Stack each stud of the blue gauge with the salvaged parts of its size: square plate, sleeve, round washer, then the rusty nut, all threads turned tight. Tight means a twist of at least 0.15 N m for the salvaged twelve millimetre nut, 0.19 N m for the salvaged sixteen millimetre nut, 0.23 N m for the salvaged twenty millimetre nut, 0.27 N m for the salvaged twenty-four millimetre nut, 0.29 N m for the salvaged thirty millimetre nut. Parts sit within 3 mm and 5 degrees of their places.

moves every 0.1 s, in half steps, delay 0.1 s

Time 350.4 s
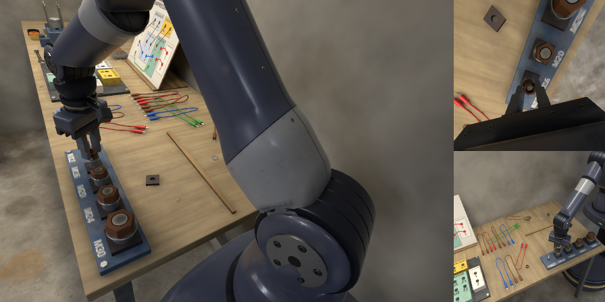C536 R434607371501600500471500404033e486494333

hold
R502498498500478502500
R502498498502438500500
R502498498502406500500
R502498500500394500500
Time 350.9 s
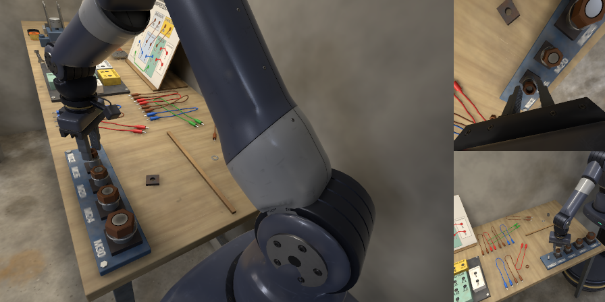C536 R434607371500600500512500401033e486493332

R502498500500390500500
R502500500500388500500
R502500498502388500500
R502498500502390498500
R502498498500390498500
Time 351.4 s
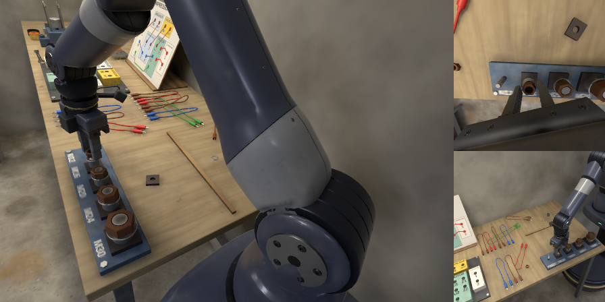C536 R434607371500600501592500461033e486494332

R502498498500392500500
R502498500500388500500
R502498500502390500500
R502500500502390500500
R502498498500388498500
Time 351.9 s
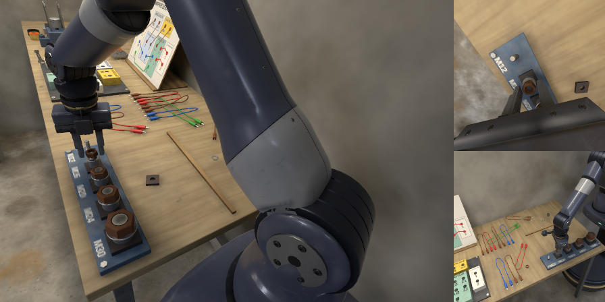C536 R434607371500600500581500559033e486493332

R502498500500388498500
R502498500500390500500
R502498498502390500500
R502498498502388500500
R502498500500390498500
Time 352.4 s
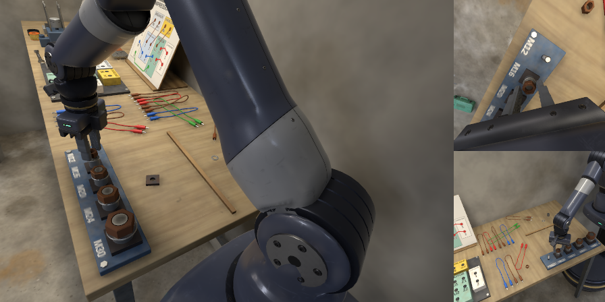C536 R434607371500600500489500599033e486493332

R502498500500390498500
R502500498502390500500
R502498498502388500500
R502498500500388500500
R502498500500390500500
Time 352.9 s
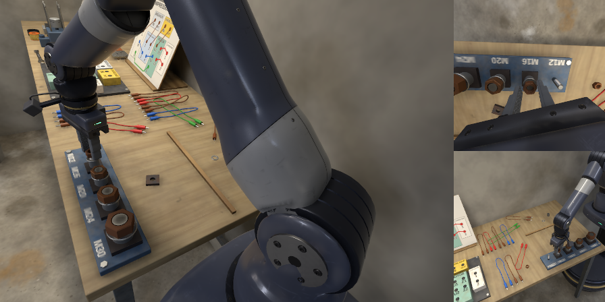C536 R434607371500600500408500540033e486494332

R504498501502400500500
R502498498502416500500
R502498498500442500500
R502500500500472500500
hold
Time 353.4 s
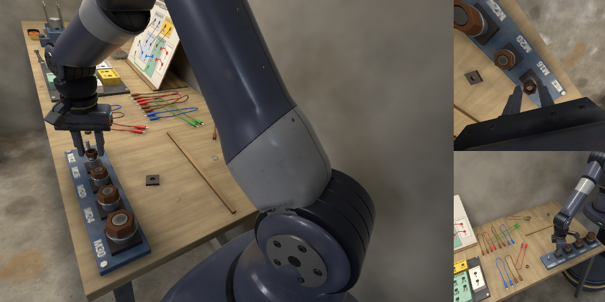C536 R434607371500600500403500476033e486494332

hold
R502498498500502500467
hold
hold
hold
hold
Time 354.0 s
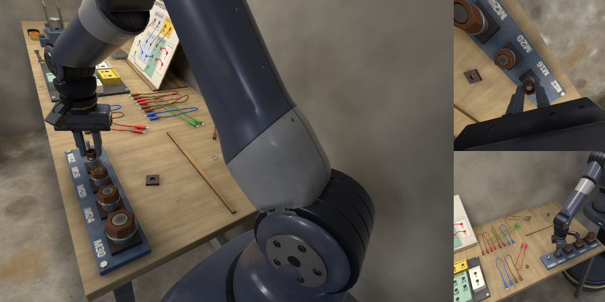C536 R434607371500600500403500477023e486494332

hold
R504498501500522500500
R504498501500562500500
R504498501500592500500
R504498501500606500500
R504498501498610502500
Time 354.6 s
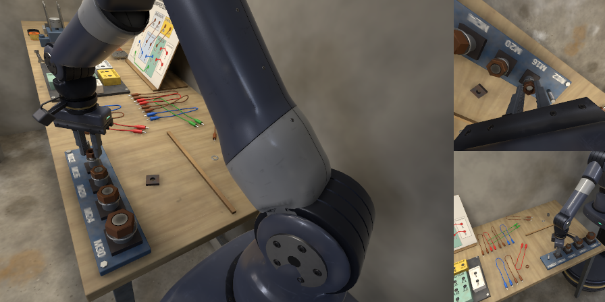C536 R434607371500600500404500526023e486494332

R504498501498612502500
R504498501500612502500
R504498501500612502500
R504498501500612502500
R504498499500612502500
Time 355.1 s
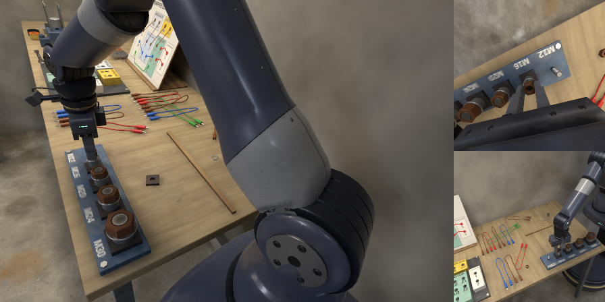C536 R433607371500600500474500597023e486494332

R504498499500612502500
R504498499500612502500
R504498499500612502500
R504498499500612502500
R504498499500612502500
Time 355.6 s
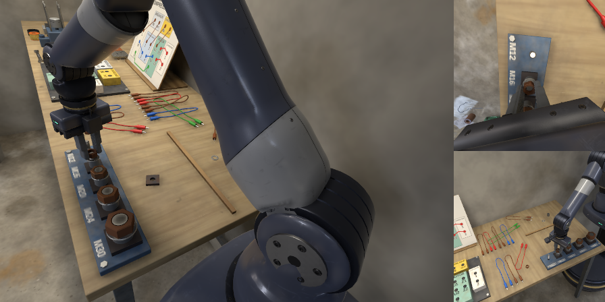C536 R434607371501600501571499571023e486494332

R504498499499612504500
R504498499499612504500
R504498499498614502500
R504500499498614502500
R504500499500612502500
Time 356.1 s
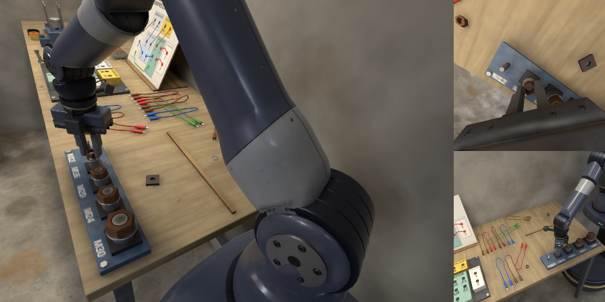C536 R434608371501600500597499474023e486494332

R502500498500612502500
R502500498499612504500
R502500498499612504500
R502500498500610502500
R502500498500600502500
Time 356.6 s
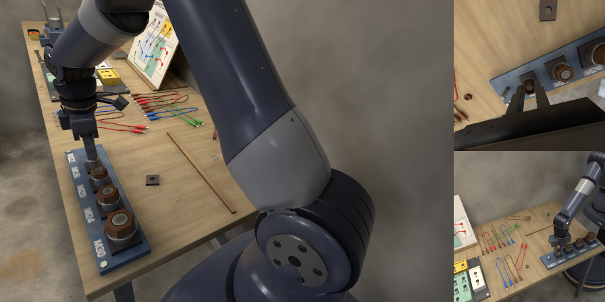C536 R434608371501600500526500403023e486494333

R502500498500584502500
R502500500500558502500
R502500500500526502500
hold
hold
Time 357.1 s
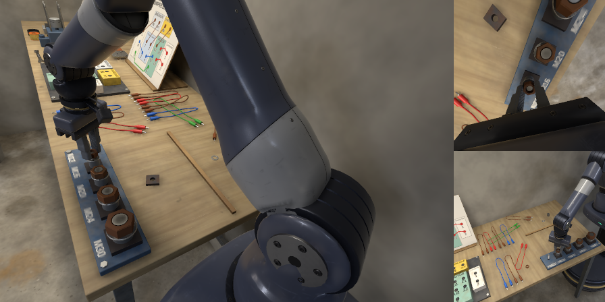C536 R434608371501600500472500404023e486494333

R502500500500500502510
hold
hold
R502496498
R502496498502492502500
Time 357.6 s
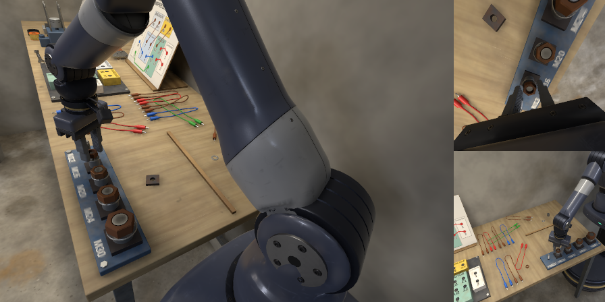C536 R434608371500600500472500404033e486494333

R502498500502458500500
R502498500500420500500
R502498500500400500500
R502498500500392500500
R502498498502390498500
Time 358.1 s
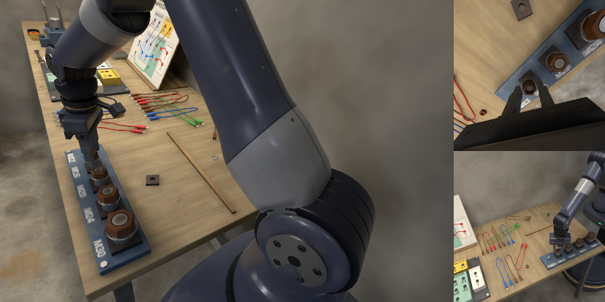C536 R434608371500600500531500405033e486494333

R502498498502388500500
R502498500500390500500
R502498500500390498500
R502500500500390498500
R502498498500388500500
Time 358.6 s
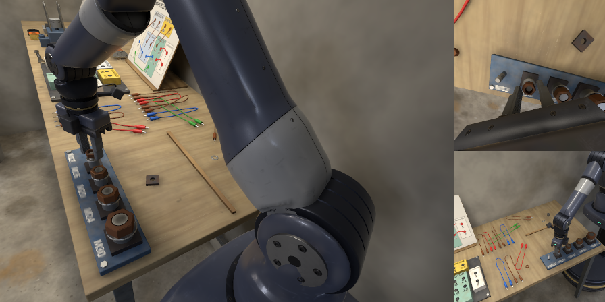C536 R434608371500600500598500480033e486494333

R502498500500388500500
R502498500502390500500
R502500498502392500500
R502498498500390500500
R502498500500388498500
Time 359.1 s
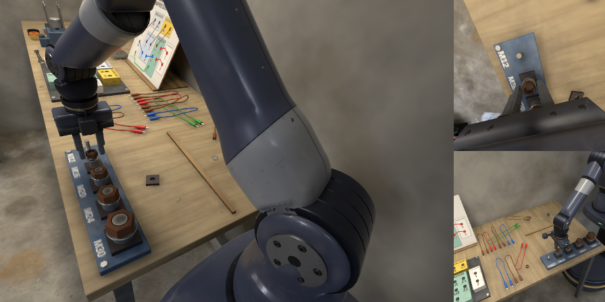C536 R434608371500600500567500574033e486494333

R502498500502388498500
R502498498502388500500
R502498498500390500500
R502498500500392498500
R502500500500390498500
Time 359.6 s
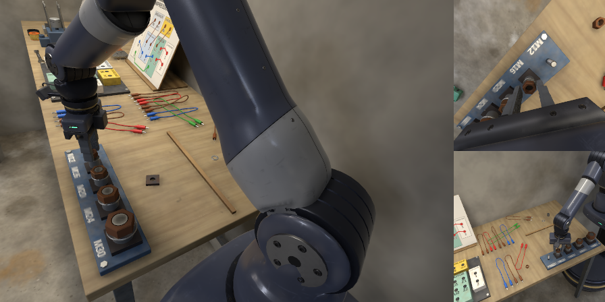C536 R434608371500600500469500595033e486494333

R502498500502390500500
R502498500502390500500
R502498498500390500500
R502500498500392500500
R502498500500404500500
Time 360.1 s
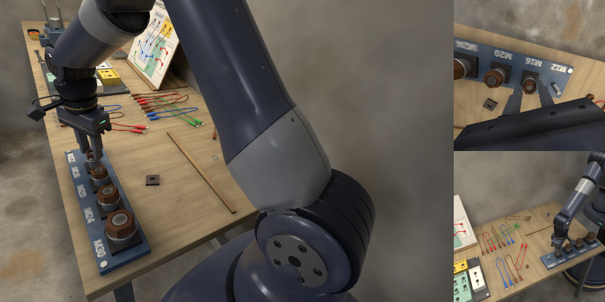C536 R434608371500600500402500521033e486494333

R502498500502426500500
R502498500502458500500
R502498498500486500500
hold
R502498500500500500467
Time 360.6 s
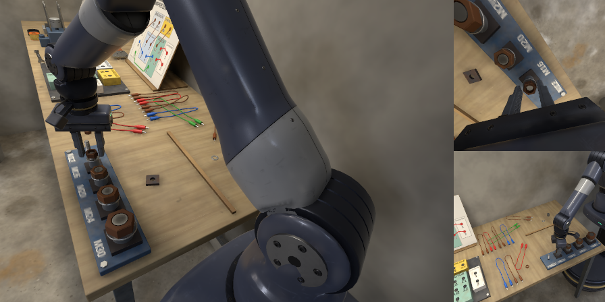C536 R434608371500600500403500476033e486494333

hold
hold
R504500499
R504500499500508500500
R504500499500542500500
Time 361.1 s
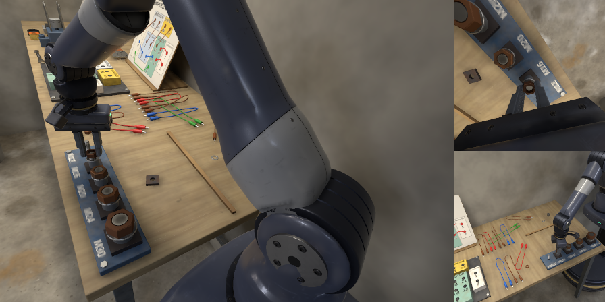C536 R434608371500600500403500477023e486494333

R504500499500580500500
R504500499500602502500
R504500499498608502500
R504500499498612502500
R504500499498612502500
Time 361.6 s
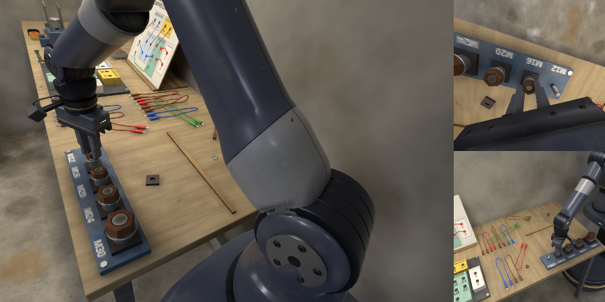C536 R434608371500600500416500554023e486494332

R504500499498612502500
R502500498500612502500
R502500498500612502500
R502500498498612502500
R504500501500610502500
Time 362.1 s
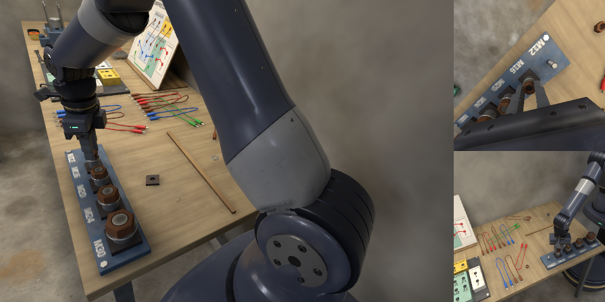C536 R434608371501600500505499600023e486494333

R504500501500612502500
R504500501499610504500
R504500501499610504500
R504500501500610502500
R504500501498612502500
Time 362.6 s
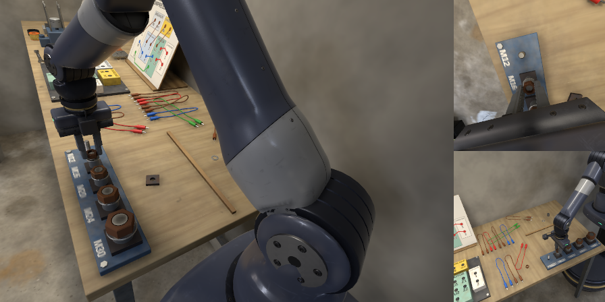C536 R434608371501600501589499545023e486494332

R504500501498610502500
R504500501500612502500
R504500501500612502500
R504500501499610504500
R504500501499610504500
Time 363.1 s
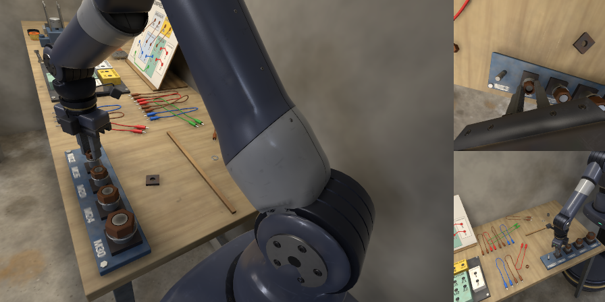C536 R434608371501600500584499446023e486494333

R504500501500612502500
R504500501500612502500
R504500501500608502500
R504500499500592502500
R504500499500574502500
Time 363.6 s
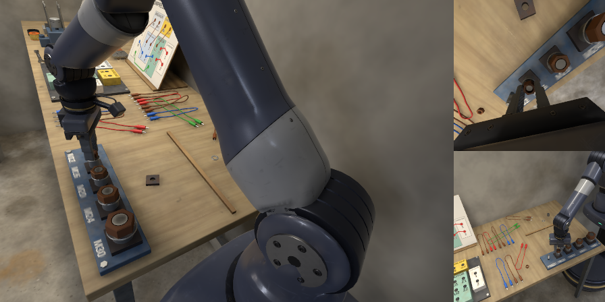C536 R434608371500600500498500400023e486494333

R504500499500542502500
R504500499500516500500
hold
hold
R504500499500498500510
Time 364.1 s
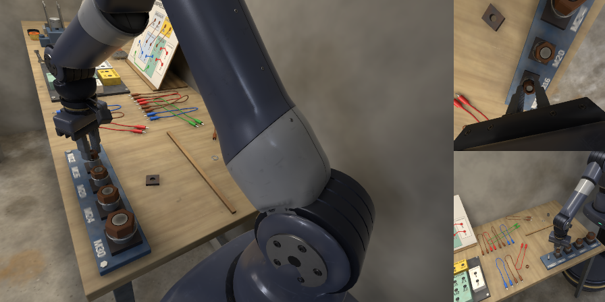C536 R434608371500600500471500404023e486494333

hold
hold
hold
R502498500500492500500
R502498500500458500500
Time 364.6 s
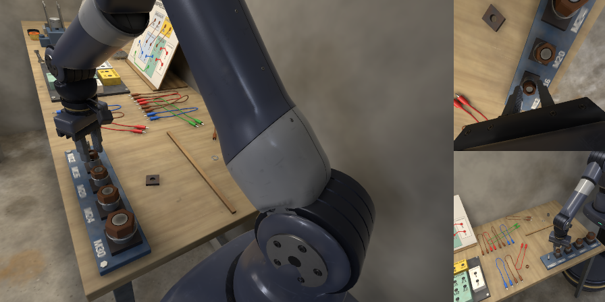C536 R434608371500600500472500404033e486494333

R502498500500420500500
R502498500502400500500
R502498500502394500500
R502498498500388500500
R502498498500390500500
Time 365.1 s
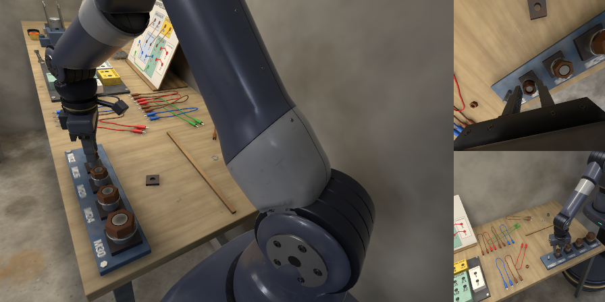C536 R434608371500600501551500414033e486494333

R502500500500390500500
R502500500500390500500
R502498500502388498500
R502498498502388498500
R502498498500390500500
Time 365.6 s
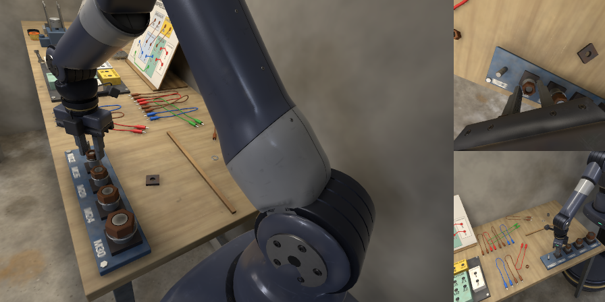C536 R434608371500600501600500501033e486494333

R502498500500390500500
R502498500500388500500
R502498498502388498500
R502498498502388498500
R502498500500388500500
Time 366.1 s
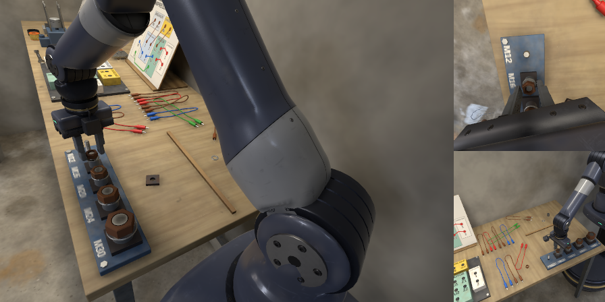C536 R434608371500600501549499587033e486494332

R502500500500390500500
R502500500500388500500
R502498498502388498500
R502498500502392500500
R502498498500390500500
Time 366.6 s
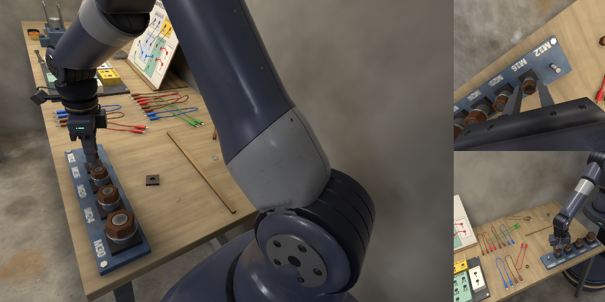C536 R434608371500600500449500586033e486494333

R502498500500390498500
R502498500502390500500
R502498498502392500500
R502498498500406500500
R502498500500428500500
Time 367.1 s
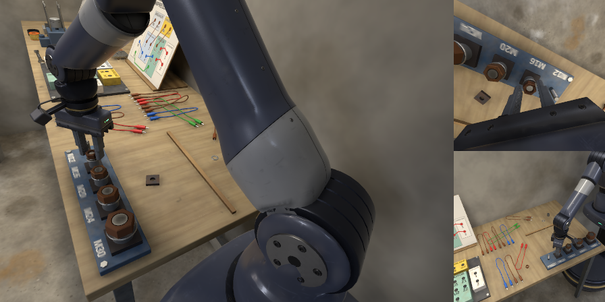C536 R434608371500600500400500502033e486494333

R502500500500458500500
hold
hold
R502498500502500500467
hold
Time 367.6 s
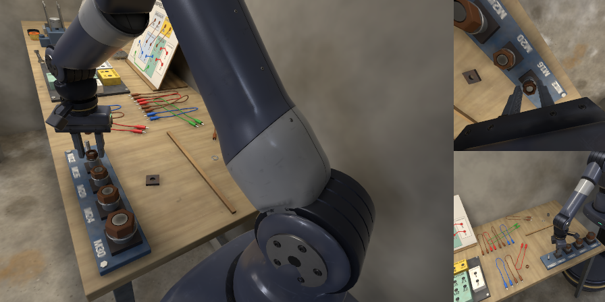C536 R434608371500600500403500476033e486494333

hold
hold
R504498499500508500500
R504498499498542502500
R504498499498580502500
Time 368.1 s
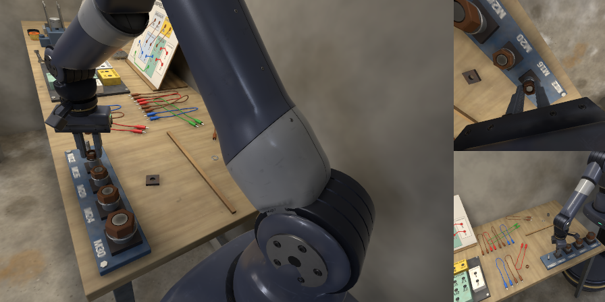C536 R434608371500600501402500482023e486494333

R504498499498602502500
R504498499498608502500
R504498499498612502500
R504498499500614502500
R504498499500612502500
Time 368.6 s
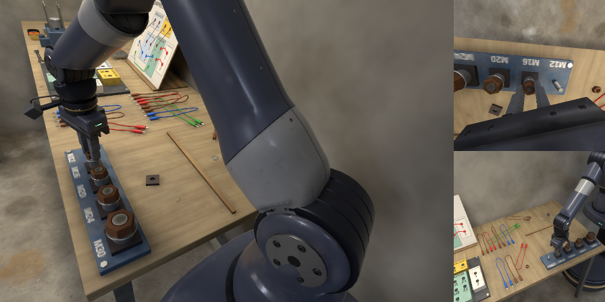C536 R434608371501600500429500571023e486494333

R504498499500612502500
R504498501500612502500
R504498501500610502500
R504498499499610504500
R504498499499612504500
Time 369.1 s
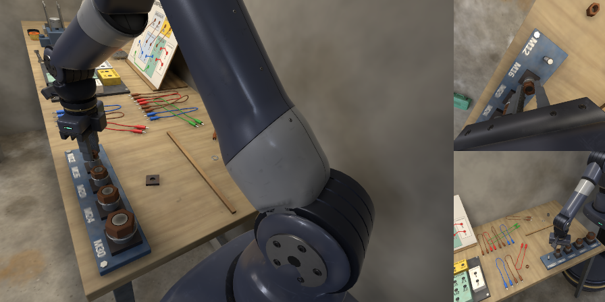C536 R434608371501600500525499597023e486494333

R504498499500612502500
R504498499498612502500
R504498499498612502500
R504500499498612502500
R504500499498612502500
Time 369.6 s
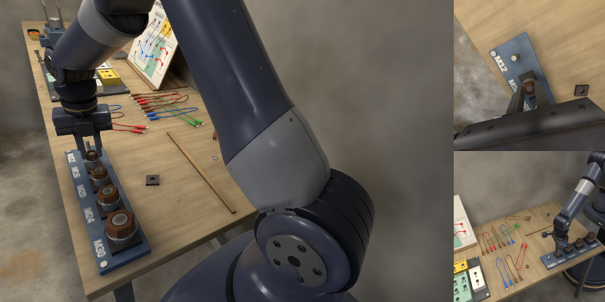C536 R434609371501600501596499526023e485494333

R504500499500612502500
R504500499500612502500
R504500499499612504500
R504500499499614504500
R504500499500612502500
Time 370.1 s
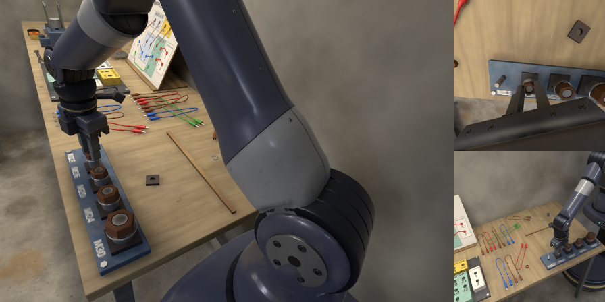C536 R434609371501600500571500430023e485494333

R504500499500612502500
R504500499500610502500
R504500499500596502500
R504500499500574502500
R504500499500544502500
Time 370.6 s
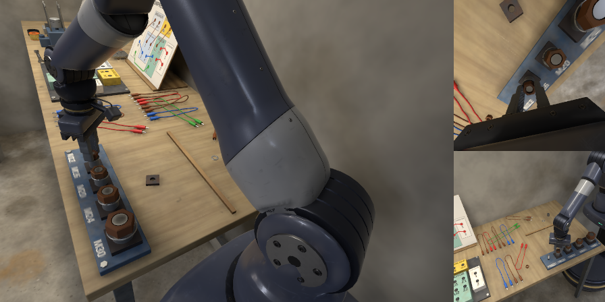C536 R434609371501600500484500401023e485495333

hold
hold
hold
R504500499500500502510
hold
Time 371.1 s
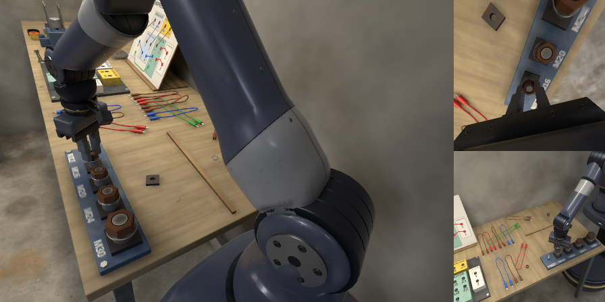C536 R434609371501600500472500404027e485494333

R502498500
hold
R502498500500478500500
R502498498500438500500
R502498498500408500500
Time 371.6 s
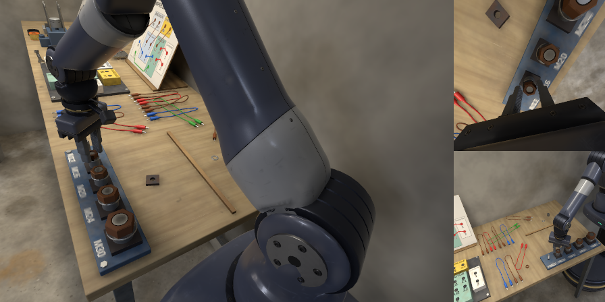C536 R434609371500600500493500400033e486494333

R502498500502396500500
R502498500502390500500
R502498500500390498500
R502498500500390498500
R502498498500390500500
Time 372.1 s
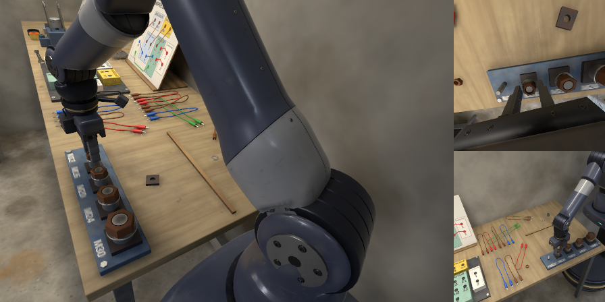C536 R434609371501600500581500441033e485495333

R502498498500388500500
R502498500502390500500
R502498500502390500500
R502498498500388500500
R502498498500390498500
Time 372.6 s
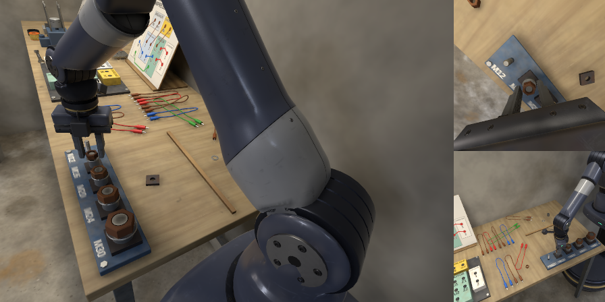C536 R434609371500600500591500541033e486494333

R502498500502388498500
R502498500500390500500
R502498500500390500500
R502500500502390500500
R502500498502388500500
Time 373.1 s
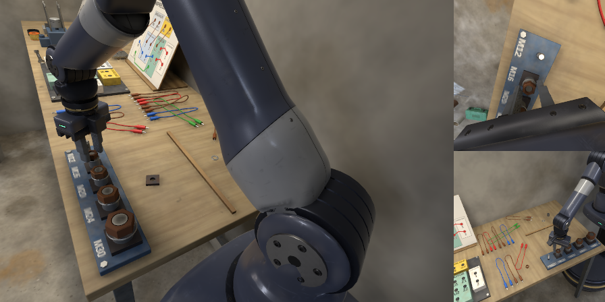C536 R434609371500600500510500599033e486494333

R502498498500390498500
R502498500500390498500
R502498500502388500500
R502498498502388500500
R502498498500390500500
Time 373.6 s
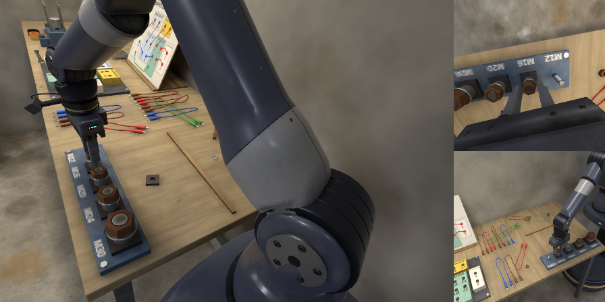C536 R434609371500600500419500559033e486494333

R502498500500390498500
R502498500502398500500
R502498498502414500500
R502498498500444500500
R502498500500476500500
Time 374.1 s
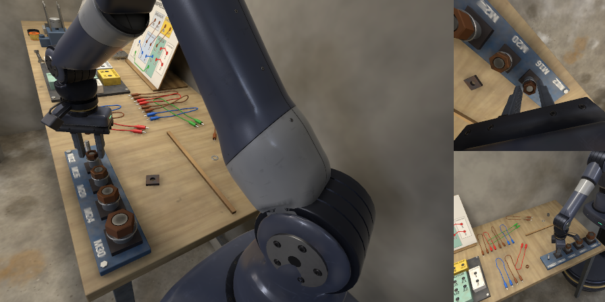C536 R434609371500600500402500479033e486494333

R502500500500494500500
hold
R502498500500500500467
hold
hold
